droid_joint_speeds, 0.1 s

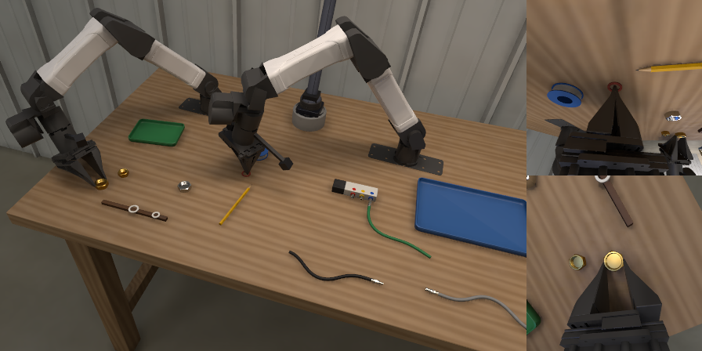R joints -30 46 74 68 61 73, 474 -404 818, 13 48 -87, 96 -27 -1, 29. L joints 58 37 79 54 77 -55, 292 -78 813, -11 -27 -96, 91 -41 1, 0. Camera 1046 244 1541, -69 -26 -67, -37 93 3

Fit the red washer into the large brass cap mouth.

[0.00, 0.00, 0.00, 0.00, 0.00, 0.00, 0.75, 0.04, 0.16, -0.27, 0.34, 0.34, 0.03, 1.00]
